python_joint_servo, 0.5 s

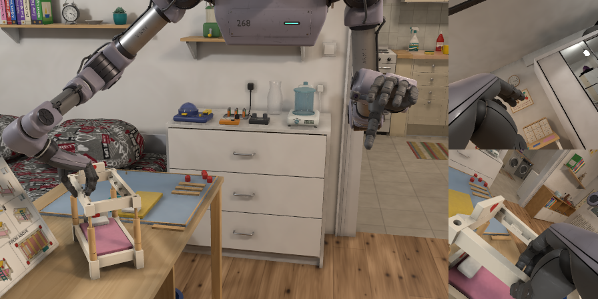R joints -10 49 86 83 -109 -133, 219 -483 196, -8 12 -99, -66 74 14, 16, tips 16 31 124, 22 62 125, 5 61 125, -12 56 122, -30 57 109. L joints -17 6 137 22 -26 -4, 476 232 478, 80 -27 -54, -56 -1 -83, 96, tips 15 12 123, 26 -105 124, 5 -106 125, -16 -106 122, -40 -102 103. Torso joints 659. Base. Camera 1364 142 679, -94 -19 -28, -20 98 0
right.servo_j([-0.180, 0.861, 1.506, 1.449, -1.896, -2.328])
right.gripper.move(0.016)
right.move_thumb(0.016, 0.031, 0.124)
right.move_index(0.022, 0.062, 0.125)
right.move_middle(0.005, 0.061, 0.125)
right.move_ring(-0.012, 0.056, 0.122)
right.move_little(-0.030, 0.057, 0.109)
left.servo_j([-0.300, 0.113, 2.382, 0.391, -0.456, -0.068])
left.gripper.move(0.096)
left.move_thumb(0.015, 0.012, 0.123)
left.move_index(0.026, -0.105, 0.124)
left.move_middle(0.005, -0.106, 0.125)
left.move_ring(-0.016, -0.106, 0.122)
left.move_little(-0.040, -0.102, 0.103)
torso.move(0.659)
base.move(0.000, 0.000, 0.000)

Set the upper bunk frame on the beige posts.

right.servo_j([-0.175, 0.853, 1.495, 1.437, -1.899, -2.336])
right.gripper.move(0.001)
right.move_thumb(0.019, 0.065, 0.109)
right.move_index(0.020, 0.040, 0.116)
right.move_middle(0.005, 0.047, 0.117)
right.move_ring(-0.012, 0.053, 0.120)
right.move_little(-0.031, 0.057, 0.109)
left.servo_j([-0.300, 0.115, 2.382, 0.391, -0.455, -0.066])
